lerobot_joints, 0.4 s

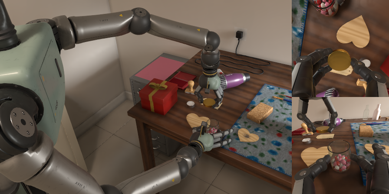R joints 22 0 -39 61 -17 1 99, 638 169 38, 61 76 -25, 78 -62 1, 42, tips 0 -31 144, 23 80 145, 0 28 147, -23 80 145. L joints 87 23 -117 45 -67 17 89, 669 313 76, -1 0 -100, -88 47 1, 49, tips 0 32 144, 23 -27 146, 0 -35 147, -23 -25 146. Torso joints 752. Camera 356 -686 879, 3 81 -59, 99 -11 -11
{"right_j1.pos": 21.6, "right_j2.pos": -0.3, "right_j3.pos": -39.2, "right_j4.pos": 60.9, "right_j5.pos": -16.6, "right_j6.pos": 0.7, "right_j7.pos": 99.2, "right_grip.pos": 33, "right_thumb_x.pos": 0.0, "right_thumb_y.pos": -31.1, "right_thumb_z.pos": 144.1, "right_index_x.pos": 23.0, "right_index_y.pos": 79.9, "right_index_z.pos": 144.8, "right_middle_x.pos": 0.0, "right_middle_y.pos": 28.3, "right_middle_z.pos": 146.6, "right_ring_x.pos": -23.0, "right_ring_y.pos": 79.9, "right_ring_z.pos": 144.8, "left_j1.pos": 86.7, "left_j2.pos": 23.3, "left_j3.pos": -117.4, "left_j4.pos": 45.3, "left_j5.pos": -67.1, "left_j6.pos": 17.2, "left_j7.pos": 88.5, "left_grip.pos": 39, "left_thumb_x.pos": 0.0, "left_thumb_y.pos": 31.8, "left_thumb_z.pos": 144.4, "left_index_x.pos": 23.0, "left_index_y.pos": -26.7, "left_index_z.pos": 146.0, "left_middle_x.pos": 0.0, "left_middle_y.pos": -34.9, "left_middle_z.pos": 147.1, "left_ring_x.pos": -23.0, "left_ring_y.pos": -25.5, "left_ring_z.pos": 145.6, "t1.pos": 751.9}

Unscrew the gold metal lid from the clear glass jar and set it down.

{"right_j1.pos": 21.6, "right_j2.pos": -0.3, "right_j3.pos": -39.2, "right_j4.pos": 61.0, "right_j5.pos": -16.6, "right_j6.pos": 0.7, "right_j7.pos": 99.2, "right_grip.pos": 21, "right_thumb_x.pos": 0.0, "right_thumb_y.pos": -4.0, "right_thumb_z.pos": 135.3, "right_index_x.pos": 23.0, "right_index_y.pos": 79.6, "right_index_z.pos": 144.9, "right_middle_x.pos": 0.0, "right_middle_y.pos": -14.5, "right_middle_z.pos": 125.9, "right_ring_x.pos": -23.0, "right_ring_y.pos": 79.6, "right_ring_z.pos": 144.9, "left_j1.pos": 81.1, "left_j2.pos": 19.0, "left_j3.pos": -123.1, "left_j4.pos": 35.2, "left_j5.pos": -60.4, "left_j6.pos": 23.0, "left_j7.pos": 73.7, "left_grip.pos": 27, "left_thumb_x.pos": 0.0, "left_thumb_y.pos": 2.7, "left_thumb_z.pos": 134.6, "left_index_x.pos": 23.0, "left_index_y.pos": -14.6, "left_index_z.pos": 142.9, "left_middle_x.pos": 0.0, "left_middle_y.pos": -11.9, "left_middle_z.pos": 141.1, "left_ring_x.pos": -23.0, "left_ring_y.pos": -16.2, "left_ring_z.pos": 143.4, "t1.pos": 751.9}
